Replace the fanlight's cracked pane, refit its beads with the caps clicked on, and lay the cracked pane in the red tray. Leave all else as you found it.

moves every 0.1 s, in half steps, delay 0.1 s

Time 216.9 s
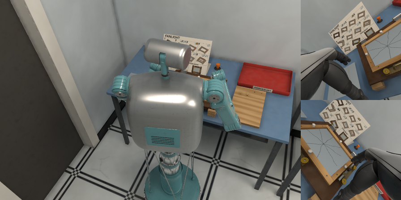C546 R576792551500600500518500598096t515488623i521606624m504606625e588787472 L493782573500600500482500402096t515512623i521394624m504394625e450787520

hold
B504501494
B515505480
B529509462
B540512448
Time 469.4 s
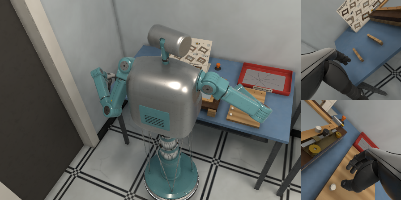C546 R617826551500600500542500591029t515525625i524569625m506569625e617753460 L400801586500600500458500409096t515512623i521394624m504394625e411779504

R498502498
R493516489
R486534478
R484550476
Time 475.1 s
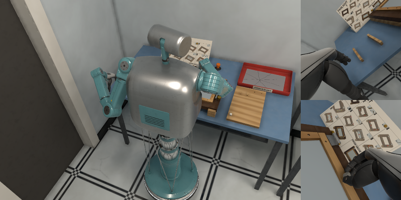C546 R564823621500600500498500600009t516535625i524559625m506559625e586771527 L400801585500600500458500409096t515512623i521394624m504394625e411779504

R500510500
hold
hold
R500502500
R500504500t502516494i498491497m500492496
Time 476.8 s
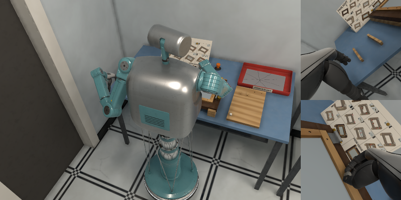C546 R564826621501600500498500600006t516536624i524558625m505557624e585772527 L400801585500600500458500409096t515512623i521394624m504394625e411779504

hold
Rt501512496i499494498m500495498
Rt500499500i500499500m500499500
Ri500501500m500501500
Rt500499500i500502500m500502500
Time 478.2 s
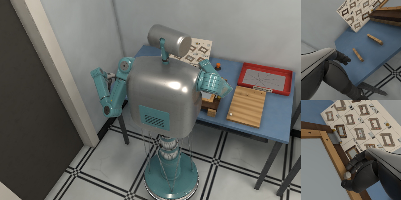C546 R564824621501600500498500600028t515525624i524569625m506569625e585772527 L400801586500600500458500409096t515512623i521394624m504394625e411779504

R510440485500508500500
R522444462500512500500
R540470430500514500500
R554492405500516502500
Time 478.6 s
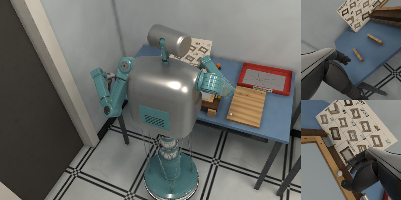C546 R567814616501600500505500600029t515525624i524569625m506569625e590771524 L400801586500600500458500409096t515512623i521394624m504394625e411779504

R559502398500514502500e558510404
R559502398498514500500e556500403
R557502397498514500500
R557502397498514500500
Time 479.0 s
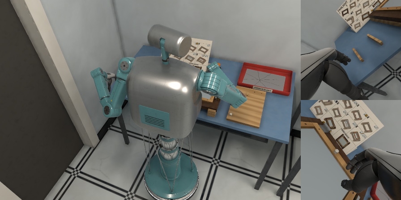C546 R579813595500600501515499599029t515525624i524569625m506569625e601774505 L400801585500600500458500409096t515512623i521394624m504394625e411779504

R557502397498514500500
R559502398498514500500
R559502398498514502500
R557502399500516502500
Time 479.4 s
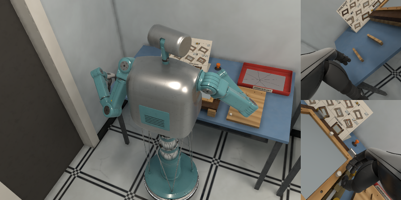C546 R591813573500600500525500597029t515525624i524569625m506569625e610769484 L400801586500600500458500409096t515512623i521394624m504394625e411779504

R557502399500516500500
R559502400500514500500
R559502398498514500500e536384421
R552514407498512500500
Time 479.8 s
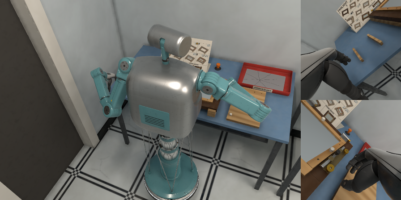C546 R603814552500600501536499593029t515525624i524569625m506569625e617755463 L400801585500600500458500409096t515512623i521394624m504394625e411779504

R544538422498510500500
R530556447500508500500
R515558475
R503542494
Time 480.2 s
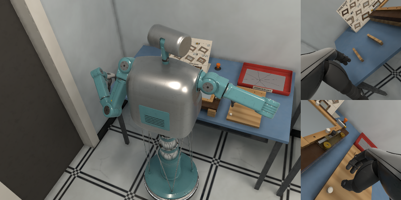C546 R611822538500600501542500591029t515525624i524569625m506569625e621739454 L400801585500600500458500409096t515512623i521394624m504394625e411779504

R500520500
hold
hold
R493518487
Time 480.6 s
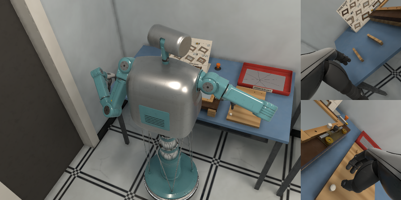C546 R611826538500600500542500591029t515525624i524569625m506569625e619743453 L400801586500600500458500409096t515512623i521394624m504394625e411779504

R487536474498500500500
R485554472
R488560479
R493552487
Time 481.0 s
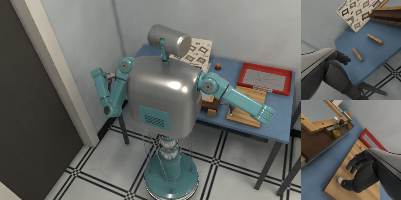C546 R609834533500600500542500591029t515525624i524569625m506569625e616747451 L400801585500600500458500409096t515512623i521394624m504394625e411779504

R498536496
R500518500
R500506500500502500500
hold
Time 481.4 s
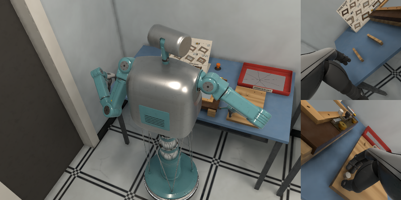C546 R608840532500600500542500591029t515525624i524569625m506569625e613753450 L400801586500600500458500409096t515512623i521394624m504394625e411779504

Rt500503500i500498500m500498500
Rt500505500i500496500m500496500
Rm500496500
Rt500504500i500496500m500496500
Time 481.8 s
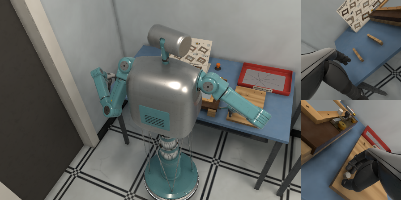C546 R608840532500600500543500590023t515528624i524566625m506566625e612753450 L400801586500600500458500409096t515512623i521394624m504394625e411779504

Rt500504500i500496500m500496500
Ri500496500m500496500
Rt500504500i499495500m500496500
Rt500504500i499495500m500495500
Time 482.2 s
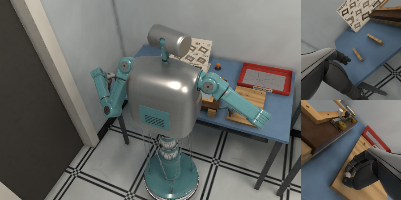C546 R608840532500600500543500590014t515533624i524562625m506562625e612753450 L400801585500600500458500409096t515512623i521394624m504394625e411779504

Rt500504500i500495500m500495500
Rt500501500i500499500m500500499
Rt500506498i499498499m500499499
Rt501510496i499497498m500498498
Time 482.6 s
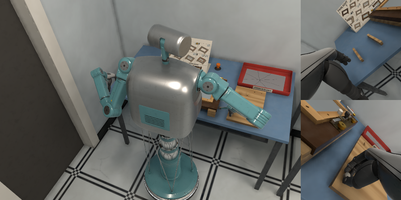C546 R609840532500600500543500590011t515533625i524559626m506559625e612753450 L400801585500600500458500409096t515512623i521394624m504394625e411779504

Rt501511496i499496498m500496498
Rt501510497i499494498m500495498
hold
hold
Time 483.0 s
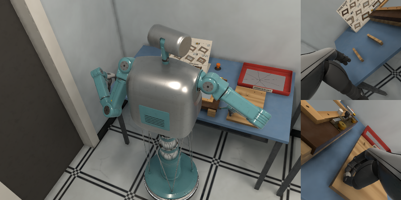C546 R609840532500600500543500590009t515535624i524559625m507560625e612753450 L400801585500600500458500409096t515512623i521394624m504394625e411779504

R500484500
R500464502500498500500
R496436504500494500500
R489418509500492500500
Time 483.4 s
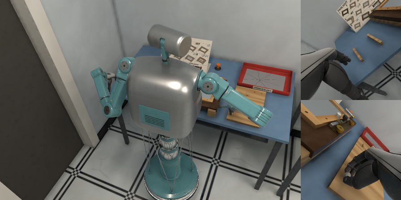C546 R608835532500600500542500591009t515535624i524559625m507559625e614750450 L400801585500600500458500409096t515512623i521394624m504394625e411779504

R467420529500488500500
R442434550500486500500
R427448565500486502500
R422456570500486502500
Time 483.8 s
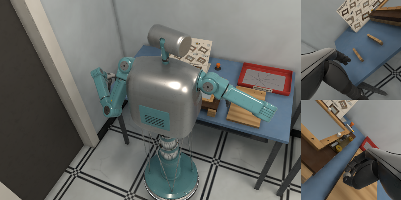C546 R600820540500600500534500594009t515535624i524559625m507559625e618744453 L400801585500600500458500409096t515512623i521394624m504394625e411779504

R420466572500486500500
R418474572500486500500e470590573
R416484574500486500500e465584585
R418490576500484500500e456576590
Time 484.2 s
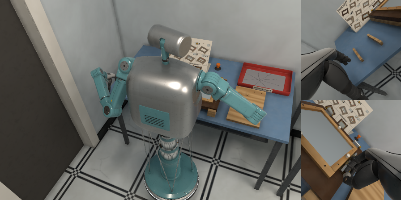C546 R583814555500600499524501597009t515535624i524559625m507559625e613762464 L400801585500600500458500409096t515512623i521394624m504394625e411779504

R418494576500484500500e450566591
R416496574502486500500e448556593
R416498574502486500500
R416498576500486502500
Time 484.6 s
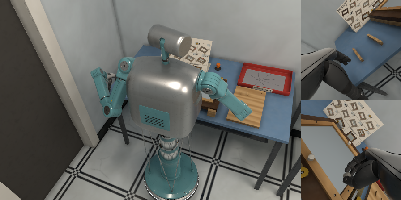C546 R566812570500600500514500599009t515535624i524559625m507559625e603776483 L400801585500600500458500409096t515512623i521394624m504394625e411779504

R416496576500486502500
R416498574502486500500
R416498574502486500500
R416498574502486500500
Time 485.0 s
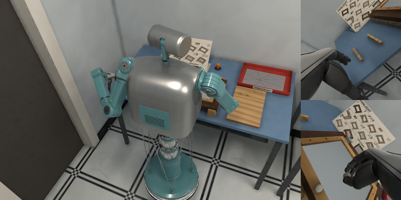C546 R548812586500600499504501600009t515535624i524559625m507559625e591782502 L400801586500600500458500409096t515512623i521394624m504394625e411779504

R416496576502486500500
R416496574500486500500
R416496574500486500500e440476576
R420500572502486502500
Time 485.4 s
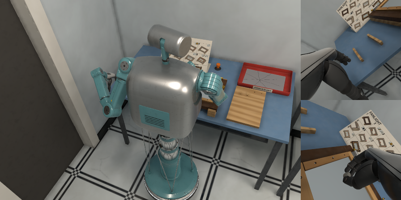C546 R531812601500600499493501600009t515535624i524559625m507559625e578781519 L400801586500600500458500409096t515512623i521394624m504394625e411779504

R431518561502486502500
R447540547502488502500e462480538
R471550525502492500500e490484523
R493546509e507490511
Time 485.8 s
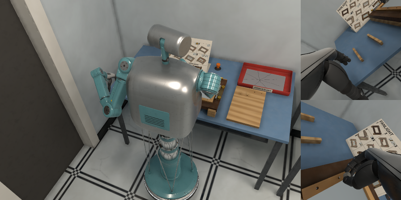C546 R517816613500600499484501599009t515535624i524559625m507559625e566776531 L400801586500600500458500409096t515512623i521394624m504394625e411779504

R502530500e510498501
hold
hold
hold
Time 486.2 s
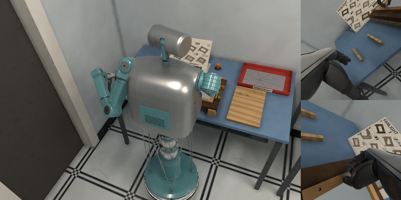C546 R517821614500600500484500599009t515535624i524559625m507559625e567774533 L400801585500600500458500409096t515512623i521394624m504394625e411779504

R500504498
R500508496
R502512496
R502512498
R500512500
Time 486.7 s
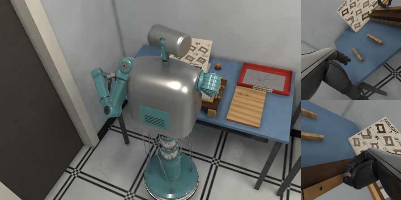C546 R517823613500600500484500599009t515535624i524559625m507559625e567775532 L400801585500600500458500409096t515512623i521394624m504394625e411779504

R498510500
hold
hold
hold
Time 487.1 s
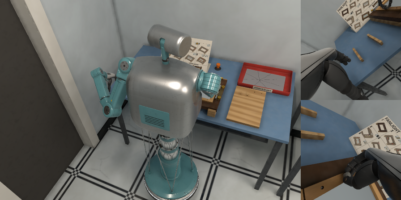C546 R517825613500600500484500599009t515535624i524559625m507559625e567775532 L400801585500600500458500409096t515512623i521394624m504394625e411779504

R500502500t503516495i499492497m499492497
R500504500t504524491i498488496m499488495
R500508500t504524490
R500512500t503524490i497487495
R500516500
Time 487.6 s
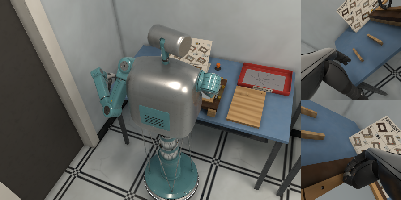C546 R517825613500600500484500599007t516536624i524558625m506558625e567775532 L400801585500600500458500409096t515512623i521394624m504394625e411779504

R500518498
R500516498
hold
R500508498
R500500498
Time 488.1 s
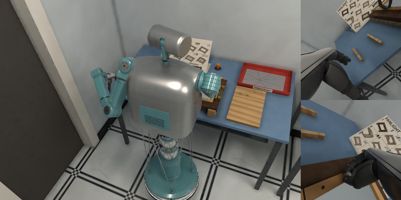C546 R517826613500600501484499599007t516536624i524558625m506558624e567776532 L400801585500600500458500409096t515512623i521394624m504394625e411779504

hold
R500500500
hold
hold
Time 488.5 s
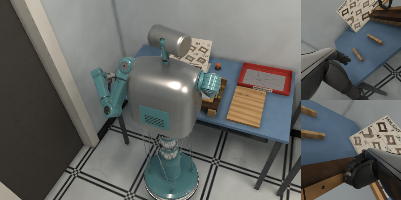C546 R517825613500600500484500599007t516536624i524558625m506558625e567776532 L400801585500600500458500409096t515512623i521394624m504394625e411779504

Rt501518493i498491497m500492496
Rt500506498i499497499m500497499
Rt500499500i500501500m500501500
Rt500499500i500501500m500501500
Rt500499500i500502500m500502500
Rt500498500i500502500m500503500
Rt500494500i500505500m500506500
Rt499491500i500508500m500510500
Rt499493500m500507500
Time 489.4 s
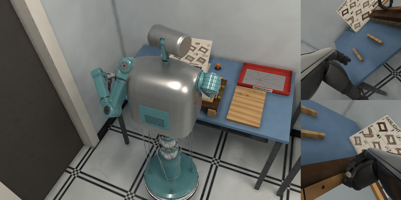C546 R517826613500600500484500599018t516530624i524563625m506564625e567776532 L400801586500600500458500409096t515512623i521394624m504394625e411779504

hold
hold
hold
R500496500
R500484500
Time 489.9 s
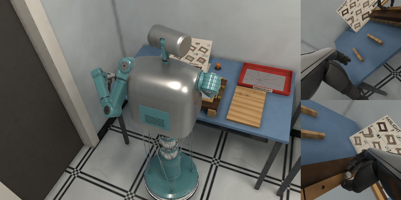C546 R517826613500600500484500599029t515525624i524569625m506569625e567776532 L400801586500600500458500409096t515512623i521394624m504394625e411779504

R500468500t500497500i500503500m500503500
R500448500t500491500i500509500m500508500
R502432498t500486500i500514500m500514500
R509420487500504500500t500487500i500512500
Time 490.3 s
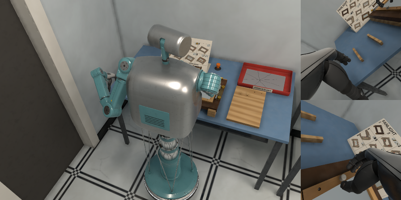C546 R517817613500600500484500599040t515520624i524575625m506574625e568775533 L400801586500600500458500409096t515512623i521394624m504394625e411779504

R517420470498506500500t500492500m500507500e532488501
R532436445498514500500
R544454426500520500500
R549468417500524500500
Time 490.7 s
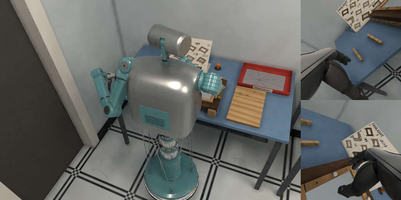C546 R522803605500600500491500600059t515509624i524584625m506584625e574773532 L400801586500600500458500409096t515512623i521394624m504394625e411779504

R549472415498522500500
R547472416498522500500
R547474420498522500500
R537480438498518498500
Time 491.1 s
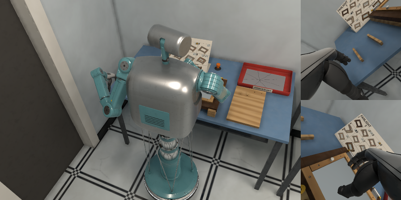C546 R532796588499600501506499600060t515509624i524584625m506584625e582777522 L400801586500600500458500409096t515512623i521394624m504394625e411779504

R525486456498512498500
R512494477
R505498492498502500500
R500500500
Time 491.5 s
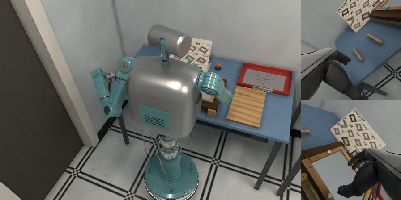C546 R537794580500600500514500599060t515509624i524584625m506584625e585779516 L400801585500600500458500409096t515512623i521394624m504394625e411779504

hold
hold
hold
hold
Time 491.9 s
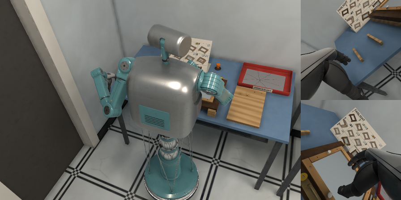C546 R536794580500600500514500599060t515509624i524584625m506584625e585779516 L400801586500600500458500409096t515512623i521394624m504394625e411779504

hold
hold
hold
hold
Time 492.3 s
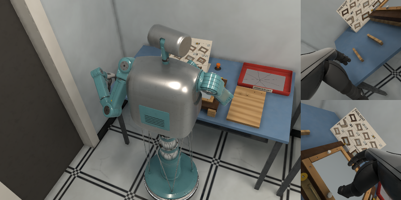C546 R536794580500600500514500599060t515509624i524584625m506584625e585779517 L400801585500600500458500409096t515512623i521394624m504394625e411779504

done
